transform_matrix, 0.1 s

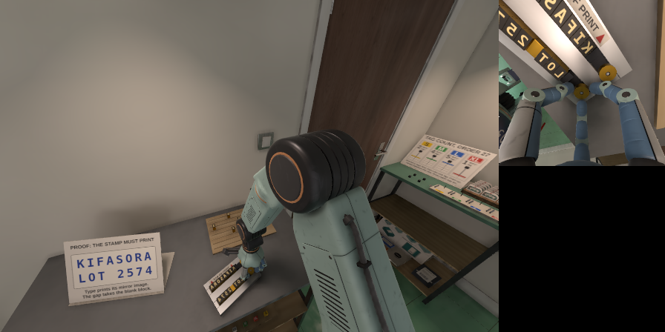R 372 49 42, 0 0 -100, 63 -78 0, 29, tips 0 -23 146, 19 11 146, -19 11 147. Base. Camera 54 178 726, 80 -31 -52, -36 -93 0
matrix: 0.777 0.630 -0.002 0.372 0.630 -0.777 -0.001 0.049 -0.002 -0.001 -1.000 0.042; gripper: 0.029; thumb: 0.000 -0.023 0.146; index: 0.019 0.011 0.146; middle: -0.019 0.011 0.147
base: 0.000 0.000 0.000

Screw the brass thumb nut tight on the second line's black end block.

matrix: 0.615 0.788 -0.002 0.372 0.788 -0.615 -0.001 0.049 -0.002 -0.001 -1.000 0.037; gripper: 0.028; thumb: 0.000 -0.022 0.147
